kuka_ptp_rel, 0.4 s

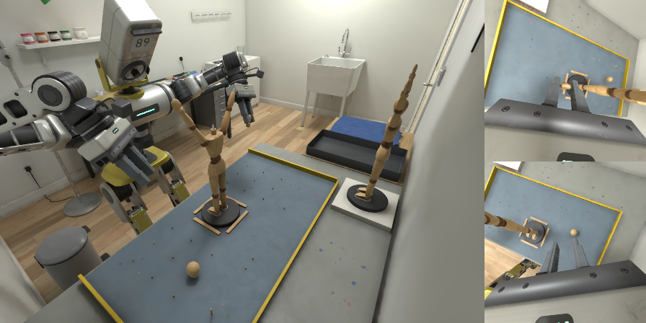R joints 134 63 -106 106 -69 78 9, 458 -245 343, 41 28 -87, 57 -82 0, 25. L joints 127 63 -100 123 -83 73 66, 431 194 305, 50 -24 -83, 0 -96 27, 21. Torso joints 395. Base. Camera 867 -454 643, -49 68 -55, 82 58 -2

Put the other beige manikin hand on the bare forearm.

R: PTP_REL {A1 0.06, A2 -0.09, A3 0.05, A4 -0.20, A5 0.11, A6 0.13, A7 -0.08}
L: PTP_REL {A1 7.03, A2 -8.15, A3 4.49, A4 -9.98, A5 11.10, A6 2.85, A7 1.86}
L: GRIP(0.0)
SET_torso({t1 -1.2})
